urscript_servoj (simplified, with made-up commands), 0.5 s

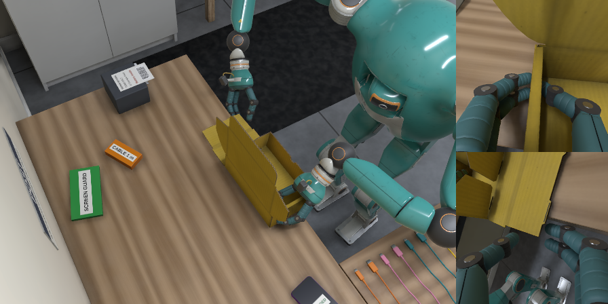R joints 93 103 -103 123 -13 12 -136, 445 -250 -3, 39 67 -63, 30 -74 -61, 34, tips 0 -26 146, 12 25 146, -12 25 147. L joints 87 53 -71 120 -161 86 -1, 586 102 31, 80 1 -60, -1 -100 -2, 4, tips 0 15 143, 12 -6 145, -12 -7 146. Torso joints 385. Base. Camera 1042 440 1199, -33 -43 -84, -81 59 2
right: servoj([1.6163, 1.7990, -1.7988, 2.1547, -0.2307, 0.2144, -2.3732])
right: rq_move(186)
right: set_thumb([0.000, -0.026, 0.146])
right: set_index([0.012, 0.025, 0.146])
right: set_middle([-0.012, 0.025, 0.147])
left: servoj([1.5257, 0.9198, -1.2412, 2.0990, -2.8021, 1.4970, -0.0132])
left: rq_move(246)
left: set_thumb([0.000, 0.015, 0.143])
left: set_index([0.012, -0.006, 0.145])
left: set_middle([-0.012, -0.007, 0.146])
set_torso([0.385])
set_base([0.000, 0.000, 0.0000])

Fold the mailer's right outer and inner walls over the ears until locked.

right: servoj([2.1586, 1.7614, -2.2762, 2.2249, -0.4185, 0.1412, -2.0995])
right: rq_move(185)
right: set_index([0.012, 0.026, 0.147])
left: servoj([1.5121, 0.9052, -1.2635, 2.0928, -2.8614, 1.5029, 0.0063])
left: rq_move(255)
left: set_thumb([0.000, 0.005, 0.139])
left: set_index([0.012, 0.003, 0.141])
left: set_middle([-0.012, 0.004, 0.141])
set_torso([0.384])
set_base([0.000, 0.000, -0.0003])
